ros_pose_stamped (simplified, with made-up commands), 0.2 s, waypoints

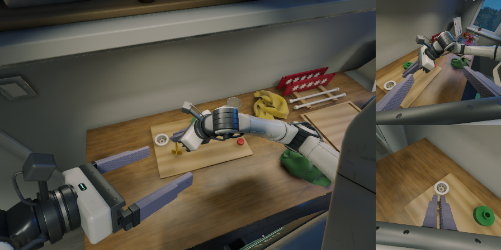R 515 18 998, 51 35 -79, 56 -83 -1, 6. L 344 104 1189, 24 -86 -44, -84 -41 35, 128. Base. Camera 182 122 1539, 54 -25 -80, -41 -91 1
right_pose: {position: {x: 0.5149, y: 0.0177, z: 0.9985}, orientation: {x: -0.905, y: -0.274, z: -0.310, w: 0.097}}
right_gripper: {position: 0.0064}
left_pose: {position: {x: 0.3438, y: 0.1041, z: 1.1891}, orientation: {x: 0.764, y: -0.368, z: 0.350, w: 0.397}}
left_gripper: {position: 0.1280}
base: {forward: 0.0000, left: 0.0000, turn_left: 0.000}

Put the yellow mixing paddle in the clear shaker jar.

right_pose: {position: {x: 0.5150, y: 0.0172, z: 1.0035}, orientation: {x: -0.906, y: -0.272, z: -0.311, w: 0.097}}
right_gripper: {position: 0.0039}
base: {forward: -0.0001, left: 0.0001, turn_left: 0.000}
